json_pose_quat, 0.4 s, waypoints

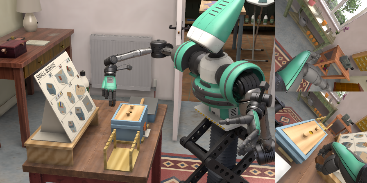R 446 -347 132, 5 -2 -100, 37 93 0, 25, tips 15 27 124, 24 66 126, 7 67 125, -10 41 57, -21 40 52. L 356 537 334, 98 -5 -17, 2 -92 39, 96, tips 15 12 123, 21 -106 124, 4 -106 125, -13 -107 122, -28 -104 102. Base. Camera 1140 1511 952, -39 -85 -36, -91 41 0
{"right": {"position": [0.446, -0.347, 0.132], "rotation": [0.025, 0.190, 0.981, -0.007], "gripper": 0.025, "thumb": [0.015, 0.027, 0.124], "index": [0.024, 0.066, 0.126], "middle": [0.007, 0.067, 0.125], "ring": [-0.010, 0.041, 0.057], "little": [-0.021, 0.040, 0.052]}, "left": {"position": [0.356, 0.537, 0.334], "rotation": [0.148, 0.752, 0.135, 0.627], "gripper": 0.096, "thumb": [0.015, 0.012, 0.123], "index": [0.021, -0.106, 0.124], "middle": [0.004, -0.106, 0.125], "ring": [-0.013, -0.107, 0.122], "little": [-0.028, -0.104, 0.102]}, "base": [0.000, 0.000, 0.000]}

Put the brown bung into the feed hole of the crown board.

{"right": {"position": [0.431, -0.308, 0.195], "rotation": [0.023, 0.090, 0.996, -0.006], "gripper": 0.010, "thumb": [0.017, 0.044, 0.119], "index": [0.022, 0.056, 0.123], "middle": [0.006, 0.060, 0.122], "ring": [-0.011, 0.042, 0.056], "little": [-0.021, 0.042, 0.051]}}
